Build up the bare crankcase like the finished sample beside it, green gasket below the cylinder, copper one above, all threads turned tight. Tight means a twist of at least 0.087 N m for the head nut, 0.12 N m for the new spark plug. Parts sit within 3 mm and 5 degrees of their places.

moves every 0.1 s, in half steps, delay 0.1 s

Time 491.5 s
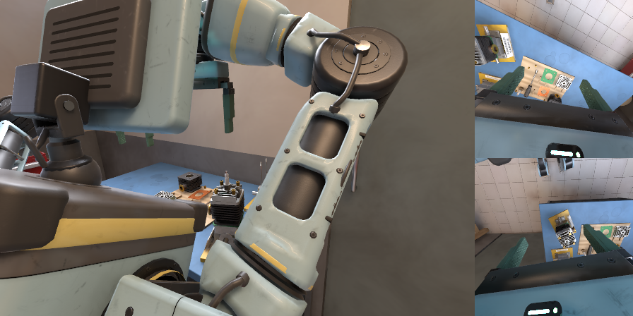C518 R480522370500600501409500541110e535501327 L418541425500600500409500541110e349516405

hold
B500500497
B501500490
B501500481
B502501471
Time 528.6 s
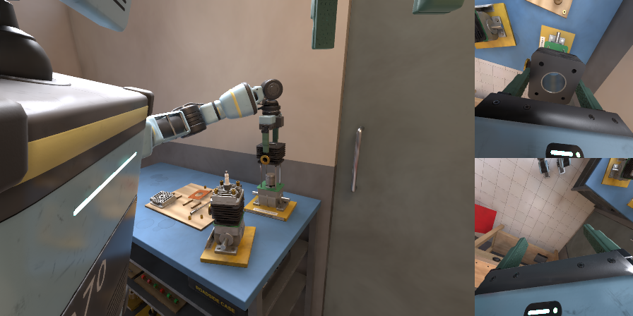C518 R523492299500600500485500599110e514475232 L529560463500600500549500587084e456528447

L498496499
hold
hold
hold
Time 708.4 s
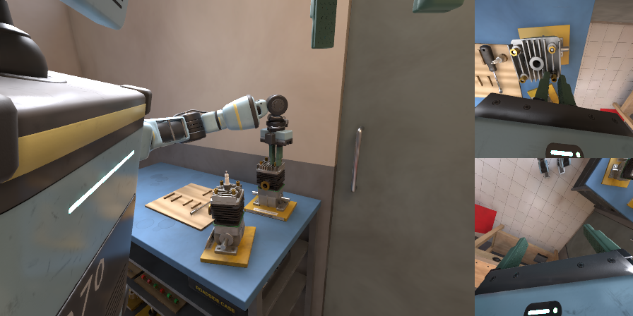C518 R523492299500600500485500599110e514474231 L532572454500600500583500444017e456534446

L500500500500392500500
L498500499500392500500e499496502
L501498498500394500500
L500498500500394500500
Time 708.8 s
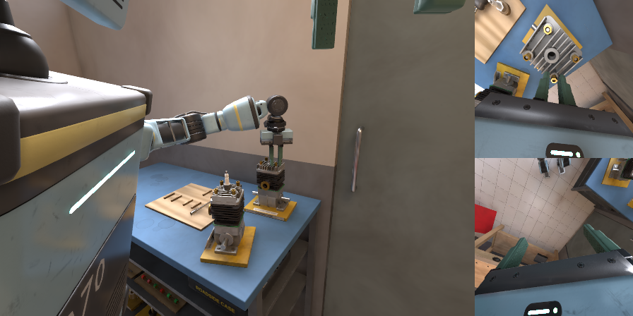C518 R523492299500600500485500599110e514475232 L532572454501600500598500521017e457534446

L500500500500394500500
L500502500500394500500
L500500500500394500500
L500498500500394500500
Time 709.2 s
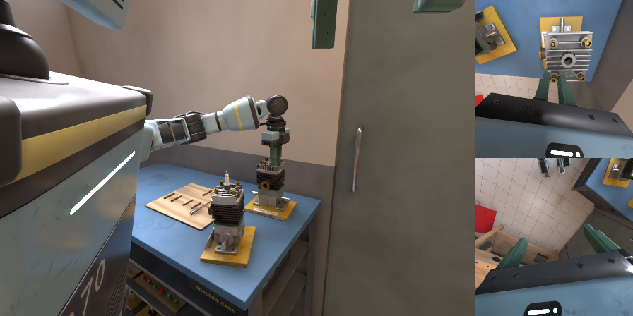C518 R523492299500600500485500599110e514474232 L532572454501600500553500585017e457535446

L500500500500394500500e502498501
L500502500500392500500
L500500500500392500500
L500498500500394500500
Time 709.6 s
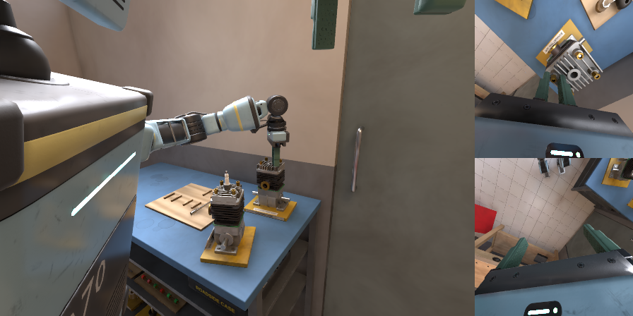C518 R523492299500600500485500599110e514475232 L532572454500600500475500597017e457535446

L500500500500394500500
L500500500500394500500
L500500500500394500500e500496500
L500500500500394500500
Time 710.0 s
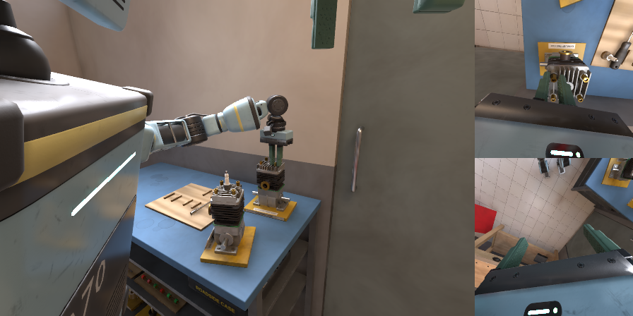C518 R523492299500600500485500599110e514475232 L532572454500600500413500550017e457536446

L500500500500392500500
L500502500500392500500
L500500500502394501500
L500500500502396501500
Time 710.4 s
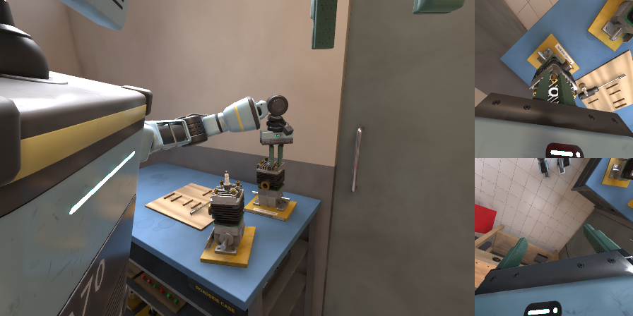C518 R523492299500600500485500599110e514474232 L532572454500600500404500472017e458537445

L500500500500424500500
L500500500500468500500
L500500500500494500500
L500500500500500500483
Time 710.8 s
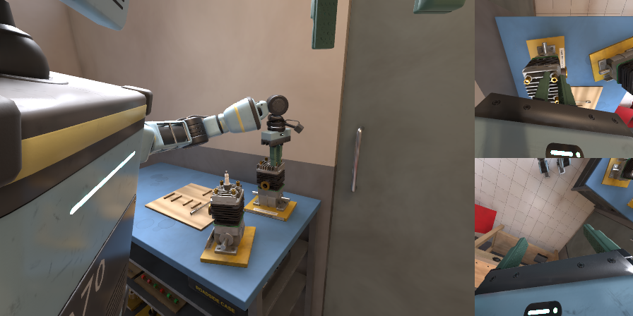C518 R523492299500600500485500599110e514474232 L532572454500600500425500433017e458537445

hold
hold
L500502500
L500502500500502500500
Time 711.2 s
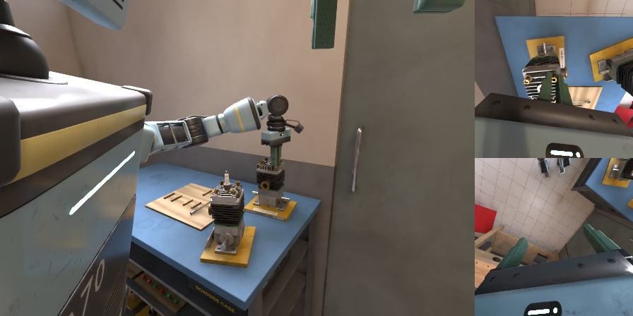C518 R523492299501600500485500599110e514474232 L532572454500600500425500433009e458537445

L500502500500532500500
L500502500500574500500e496492502
L500502500500600500500
L500502500500606500500
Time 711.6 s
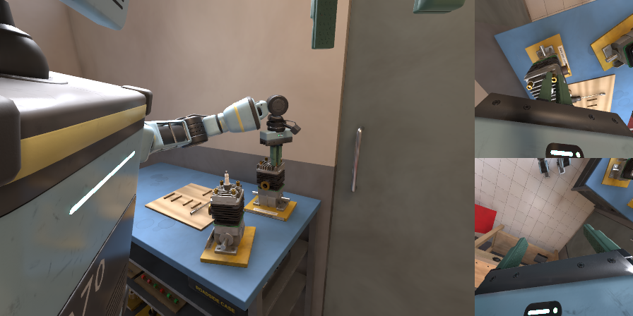C518 R523492299501600500485500599110e514474232 L532572454500600500403500474009e457536446

L500502500500606500500
L500502500499606502500
L500500500499606502500
L500500500499606502500
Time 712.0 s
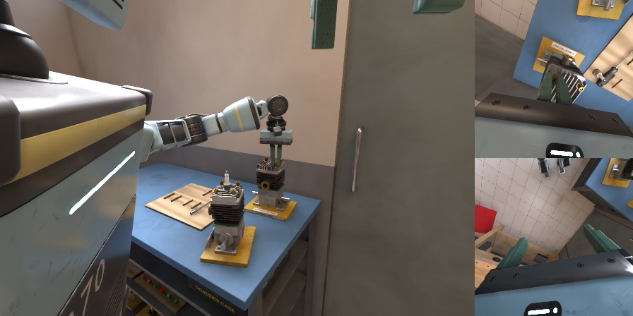C518 R523492299500600500485500599110e514474232 L532572454500600500410500543009e457536446

L500500500499606502500e495492501
L500500500499606502500
L500500500499606502500
L500500500500604500500
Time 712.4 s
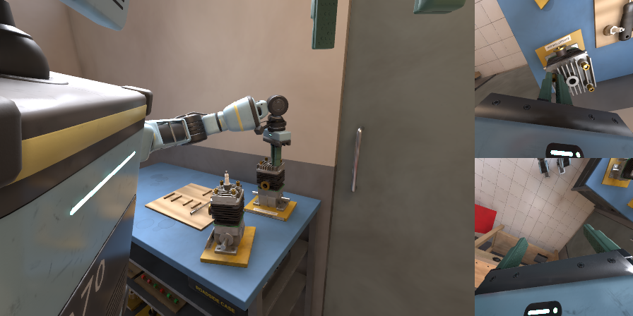C518 R523492299500600500485500599110e514474232 L532572454500600500478500597009e457535446

L500500500500606500500
L500500500500606500500
L500500500500606500500
L499500502499606502500e499492502
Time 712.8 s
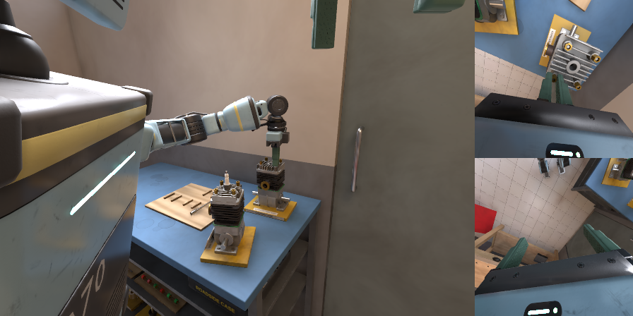C518 R523492299501600500485500599110e514474232 L532572454500600500554500584009e457535446

L499500502499606502500
L499500502500606500500
L499500502500606500500
L499500502500606500500
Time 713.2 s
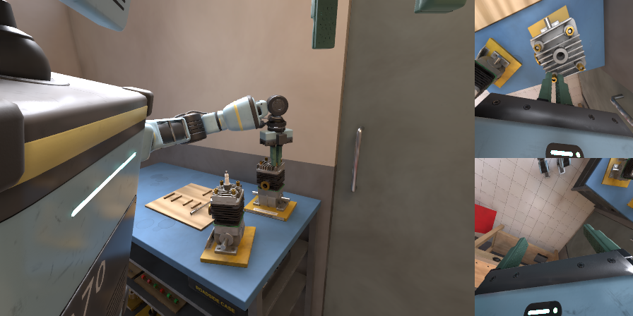C518 R523492299501600500485500599110e514475232 L532572454500600500598500520009e457534446

L500500500500606500500
L500500500499606502500
L499500502499606502500e500492500
L499500502500606500500
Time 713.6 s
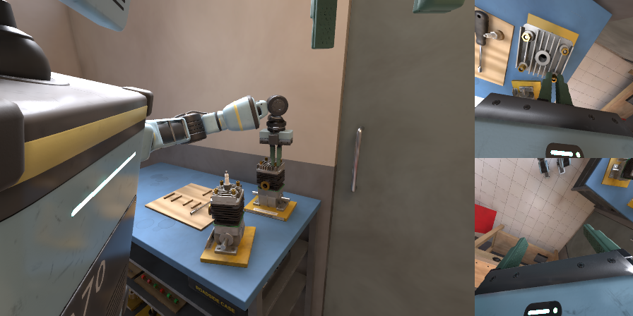C518 R523492299500600500485500599110e514475232 L532572454500600500582500443009e457533446

L499500502500606500500
L500500500500604500500
L500500500500574500500
L500500500500532500500
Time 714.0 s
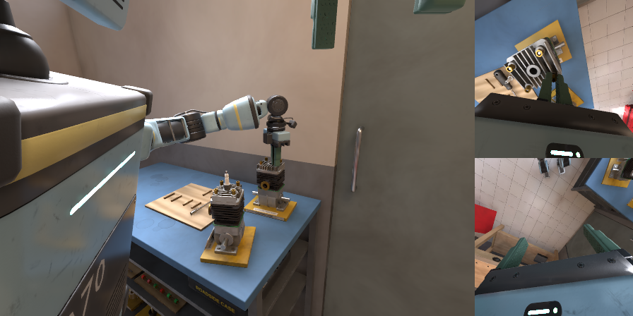C518 R523492299500600500485500599110e514474232 L532572454500600500526500403009e456533446

hold
hold
L500500500500498500510
L500500500500498500508
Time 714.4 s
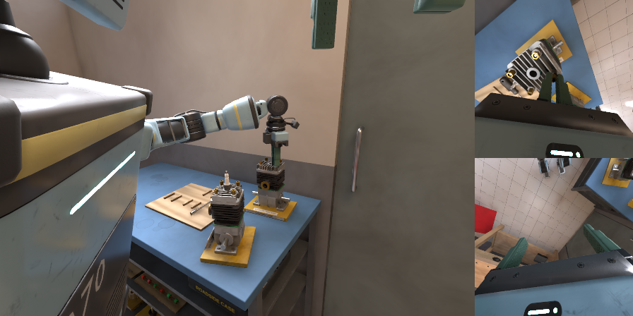C518 R523492299500600500485500599110e514474232 L532572454500600500523500403011e456533446

hold
hold
L500500500500488500500
L500500500500448500500
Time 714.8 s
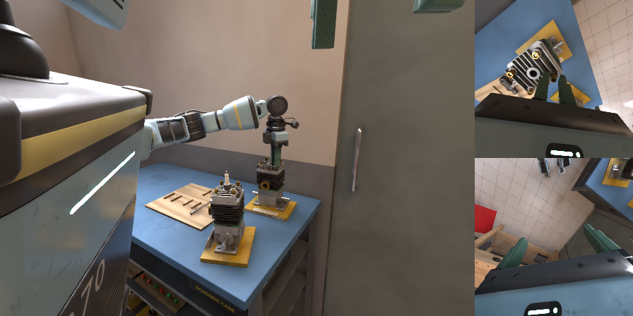C518 R523492299501600500485500599110e514474232 L532572454500600500525500403019e456533446

L500500500500410500500
L500500500500396500500e500496500
L500500500500394500500
L500498500500394500500
